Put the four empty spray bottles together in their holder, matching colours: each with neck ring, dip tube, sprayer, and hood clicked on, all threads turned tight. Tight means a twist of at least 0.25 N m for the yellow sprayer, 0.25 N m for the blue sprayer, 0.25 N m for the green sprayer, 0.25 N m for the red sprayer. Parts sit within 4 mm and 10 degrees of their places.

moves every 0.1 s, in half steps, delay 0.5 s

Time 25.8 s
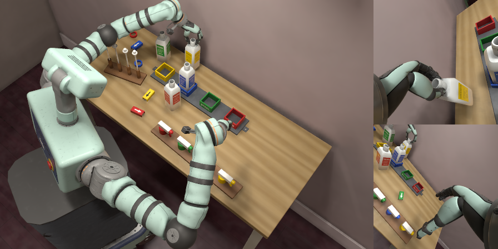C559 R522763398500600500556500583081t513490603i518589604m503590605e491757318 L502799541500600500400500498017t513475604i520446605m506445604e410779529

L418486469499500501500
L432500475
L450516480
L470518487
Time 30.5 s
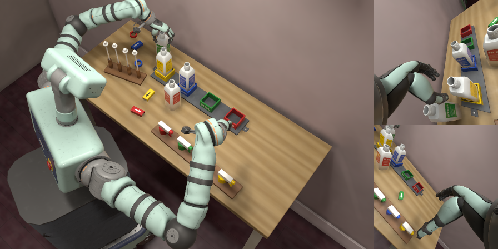C559 R522763398500600500556500583081t513490603i518589604m503590605e491757318 L469792537500600499400500497044t513489604i520432605m505432605e378777540

hold
hold
L497496497
hold
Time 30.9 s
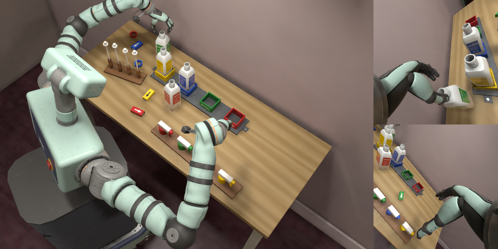C559 R522763398500600500556500583081t513490603i518589604m503590605e491757318 L468795554500600499400500498045t513490605i520432605m505432605e379778539

hold
hold
L497516500t500495500i500505501m500505500
L496532498
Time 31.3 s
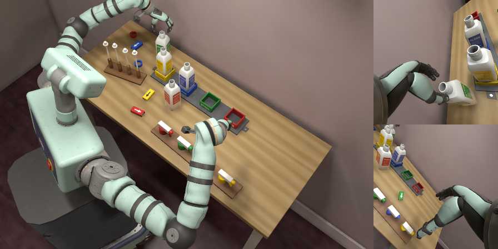C559 R522763398500600500556500583081t513490603i518589604m503590605e491757318 L468798557500600500400500498045t513490605i520432605m505432605e379779539

L496528498
L499516499t500496499i500502499m500503499
L499506499t500498500m500501500
hold
Li500499500m500499500
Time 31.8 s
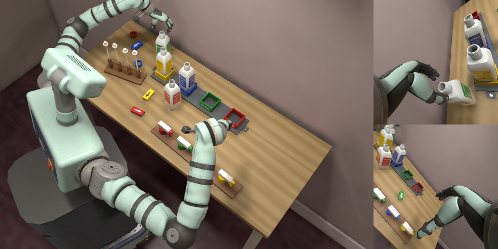C559 R522763398500600500556500583081t513490603i518589604m503590605e491757318 L468799557500600500400500498044t513489605i520433605m505433606e378780539

hold
hold
hold
hold
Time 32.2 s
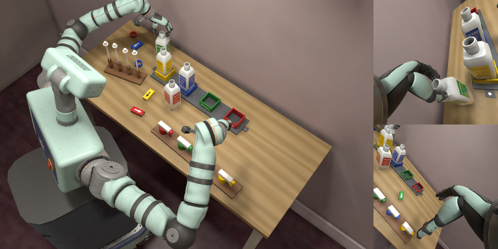C559 R522763398500600500556500583081t513490603i518589604m503590605e491757318 L468804557500600500400500498034t513484604i520438605m505437605e377783539

Lt500493499i500505500m500505500
Lt500488499i500510500m500511500
Li500511500m500511500
Lt500497500i499500500m500501500
Lt501492498i499500499m500501498
Lt501486495i499503498m500504497
Lt501486495i499506498m500506497
Lt501487496i499508498m500508497
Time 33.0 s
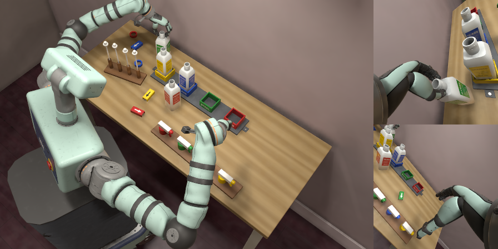C559 R522763398500600500556500583081t513490603i518589604m503590605e491757318 L468804557500600500400500498021t513477604i520443605m505443605e377783539

hold
hold
L499486499500502500500i499507499m499507498
L499468499
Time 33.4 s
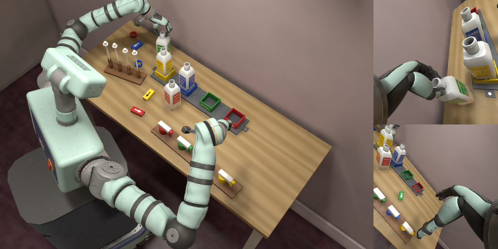C559 R522763398500600500556500583081t513490603i518589604m503590605e491757318 L468804557500600500400500498018t513474604i520443605m505443605e377783539

L509452492500502500500
L525444483500504500500
L545442473500506500500
L561442464500506500500
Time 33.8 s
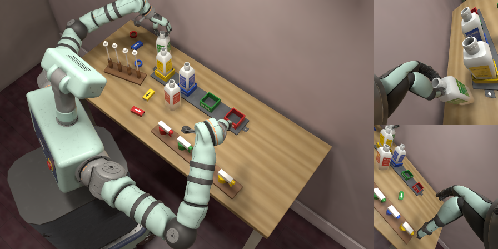C559 R522763398500600500556500583081t513490603i518589604m503590605e491757318 L467804557500600500400500498018t513474604i520444605m506444604e377783539

L572444457501506499500
L575446452501506499500
L574446445501508499500
L570448440501508499500t500487496
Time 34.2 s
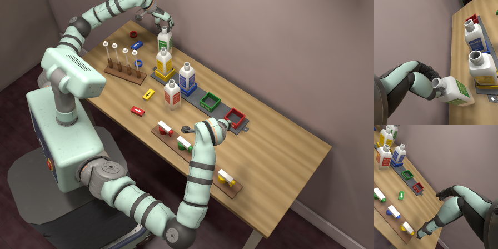C559 R522763398500600500556500583081t513490603i518589604m503590605e491757318 L472794554500600500400500501017t513474604i520444605m505444605e382778539

L564448437500506500500
L562446434500506500500
L558446432501508499500
L554446428500508497500
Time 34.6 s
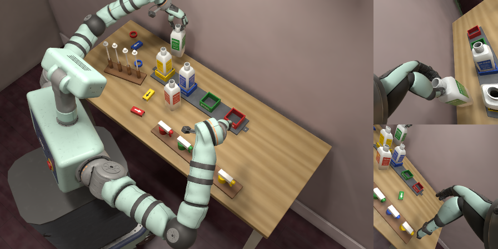C559 R522763398500600500556500583081t513490603i518589604m503590605e491757318 L488783545499600500400499506017t513474604i520444605m505444605e399772535

L550450423500506497500
L546456419500506497500
L537482416500508500500
L530520417500508500500
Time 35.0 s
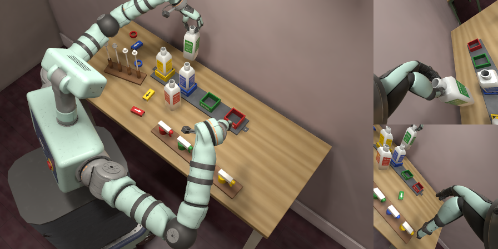C559 R522763398500600500556500583081t513490603i518589604m503590605e491756318 L503772531499600500401499511017t513474604i520444605m505444605e415763527

L523550421500508497500
L518566427499508499500
L514570434499506499500
L510568440500506500500
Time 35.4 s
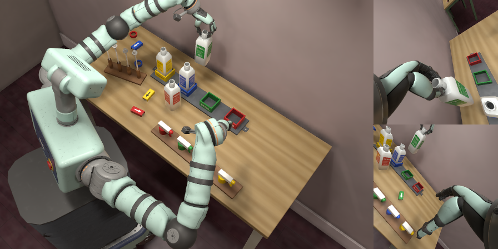C559 R522763398500600500556500583081t513490603i518589604m503590605e491756318 L514762513500600500401500517017t513474604i520444605m505444605e427755515

L508562449500506500500t499487496
L506554465499506499500
L501538480
L497516494
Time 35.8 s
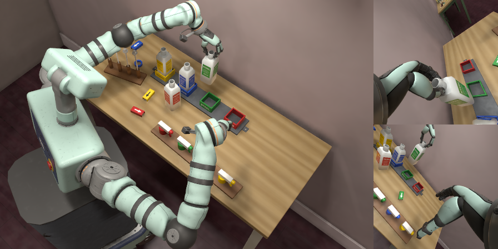C559 R522763398500600500556500583081t513490603i518589604m503590605e491756318 L520774496500600500403500523017t513474604i520444605m505444605e432761511

hold
hold
hold
hold
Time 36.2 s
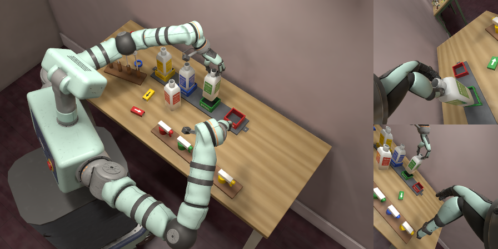C559 R522763398500600500556500583081t513490603i518589604m503590605e491756318 L522788486500600500404500527017t511474604i520444605m505444605e434770509

hold
hold
Lt502487497
L494496500
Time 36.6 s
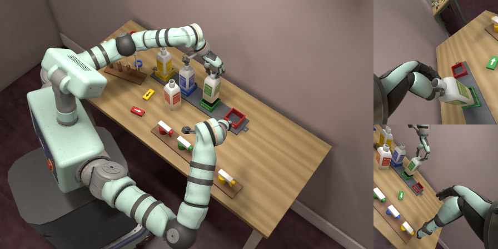C559 R522763398500600500556500583081t513490603i518589604m503590605e491756318 L523789486500600500404500527017t511474604i520444605m505444605e434772509

L493496501
L494496503
hold
hold
